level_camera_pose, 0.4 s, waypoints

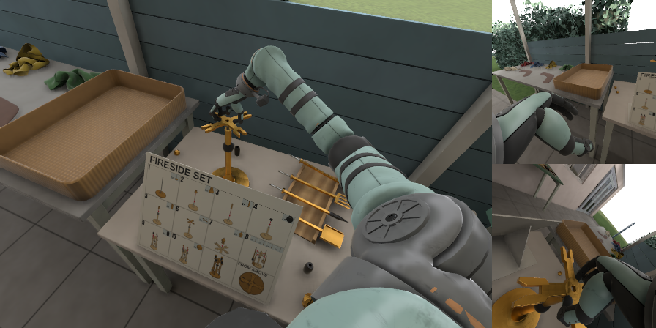R -34 417 549, 0 100 0, -99 0 12, 18, tips 14 18 91, 14 59 92, 5 38 53. L -547 381 26, 57 76 31, 48 0 -87, 46, tips 13 -10 105, 18 -68 105, 3 -69 105. Base. Head -39 44. Camera 702, 4 73 68, 100 -5 0
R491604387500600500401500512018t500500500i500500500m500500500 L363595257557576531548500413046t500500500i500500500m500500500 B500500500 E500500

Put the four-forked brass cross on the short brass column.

R492605388500600504400499509003t499511496i502488495 L363595257556577531549500413047i500501500m500501500
